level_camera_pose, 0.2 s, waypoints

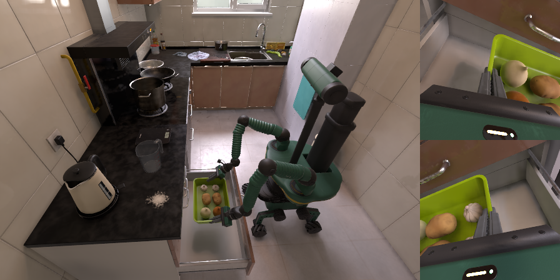R -1 1189 930, -76 63 -15, -6 15 99, 3. L 21 1193 599, -77 64 6, -6 -17 98, 3. Base. Camera 1607, 1 64 77, 100 -1 0
R500797483424563485494515599003 L505798400423564506494483598003 B500500500

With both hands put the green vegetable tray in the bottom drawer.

R495808480424563485494516599000 L501809399423564506495484599000
